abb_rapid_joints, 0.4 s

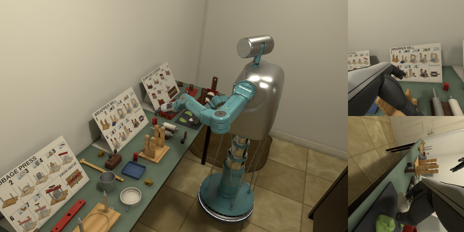R joints 11 17 -57 111 -3 -52 -28, 370 14 51, 61 -11 -79, 18 98 0, 22, tips 15 21 124, 15 73 125, 7 43 69. L joints 15 90 -21 128 50 -47 94, 449 346 276, 25 -44 -86, -87 -49 0, 96, tips 15 12 123, 21 -106 124, 4 -106 125. Torso joints 403. Base. Camera -127 1557 1175, 33 -76 -56, -90 -44 7
T_ROB_R: MoveAbsJ [11.3,17.2,-56.8,110.8,-3.2,-52.5,-27.9], vmax, fine, tool0;
T_ROB_R: g_MoveTo 21.9;
T_ROB_R: Set_thumb [14.6,21.1,124.3];
T_ROB_R: Set_index [15.1,72.7,125.0];
T_ROB_R: Set_middle [6.6,43.2,69.2];
T_ROB_L: MoveAbsJ [14.9,89.6,-21.1,128.4,49.7,-47.5,94.2], vmax, fine, tool0;
T_ROB_L: g_MoveTo 96.0;
T_ROB_L: Set_thumb [15.2,12.1,123.1];
T_ROB_L: Set_index [21.2,-105.7,124.2];
T_ROB_L: Set_middle [4.1,-106.2,125.3];
Set_torso [403.1];
Set_base [0.0,0.0,0.0];

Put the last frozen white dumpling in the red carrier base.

T_ROB_R: MoveAbsJ [6.5,33.7,-52.5,124.7,2.8,-50.6,-27.2], vmax, fine, tool0;
T_ROB_R: g_MoveTo 7.0;
T_ROB_R: Set_thumb [15.0,25.3,123.6];
T_ROB_R: Set_index [15.5,68.0,124.4];
T_ROB_R: Set_middle [6.6,43.2,69.1];
T_ROB_L: Set_thumb [15.1,11.9,123.1];
T_ROB_L: Set_index [21.2,-105.6,124.3];
T_ROB_L: Set_middle [4.1,-106.1,125.3];
